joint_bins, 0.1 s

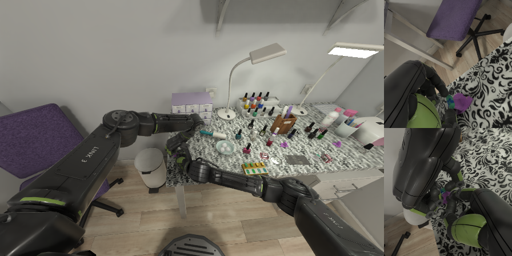R joints 50 15 -84 101 17 -59 138, 437 145 776, 2 82 -57, 88 -29 -38, 0, tips 33 78 95, 30 110 122, 5 40 64, -10 37 59, -22 37 55. L joints 84 9 -112 61 87 -104 154, 503 147 771, -13 -3 -99, 24 -97 0, 11, tips 17 -27 106, 18 -62 107, 7 -43 74, -10 -40 66, -22 -39 60. Torso joints 356. Base. Head 7 42. Camera 105 10 1331, 73 9 -68, 12 -99 0

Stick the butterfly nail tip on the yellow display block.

128 128 128 128 128 128 128 0 128 128 128 128 128 128 128 128 128 128 128 128 128 128 128 128 128 128 128 128 128 128 20 128 128 128 128 128 128 128 128 128 128 128 128 128 128 128 128 128 128 128 128 128
